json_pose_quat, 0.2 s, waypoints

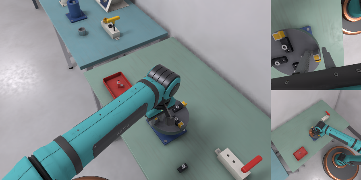R 486 93 122, 0 0 -100, -100 6 0, 33. Camera 209 -169 779, 35 51 -78, 82 -57 0
{"arm": {"position": [0.486, 0.093, 0.122], "rotation": [0.001, -0.685, 0.729, 0.001], "gripper": 0.033}}

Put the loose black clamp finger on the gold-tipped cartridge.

{"arm": {"position": [0.486, 0.089, 0.153], "rotation": [0.001, -0.664, 0.748, -0.001]}}
